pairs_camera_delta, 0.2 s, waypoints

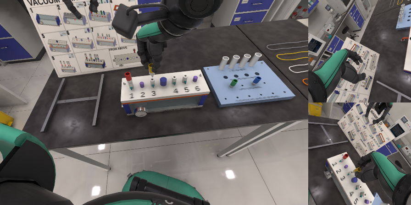R -6 -102 354, 4 54 84, -58 -67 46, 10, tips 15 35 124, 24 59 125, 6 60 125, -10 42 58, -22 41 53. L -202 -272 372, 6 56 83, -60 68 -42, 36, tips 15 -21 124, 24 -72 125, 7 -73 125, -10 -40 66, -22 -39 59. Base. Head 17 46. Camera 1232, -5 -56 -83

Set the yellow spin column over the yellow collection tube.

R: position x=+0 y=+4 z=+7 rotation rx=-0.1 ry=+0.0 rz=+0.0 grip=-10 thumb thumb_x=+1 thumb_y=+6 thumb_z=-2 index index_x=-1 index_y=-3 index_z=-1 middle middle_x=+0 middle_y=-2 middle_z=-1 ring ring_x=+0 ring_y=+0 ring_z=+0 little little_x=+0 little_y=+0 little_z=+0 | L: position x=+0 y=+0 z=+0 grip=-1 thumb thumb_x=+0 thumb_y=+0 thumb_z=+0 index index_x=+0 index_y=+0 index_z=+0 middle middle_x=+0 middle_y=+0 middle_z=+0 ring ring_x=+0 ring_y=+0 ring_z=+0 little little_x=+0 little_y=+0 little_z=+0 | base forward=+0 left=+0 turn_left=+0.0
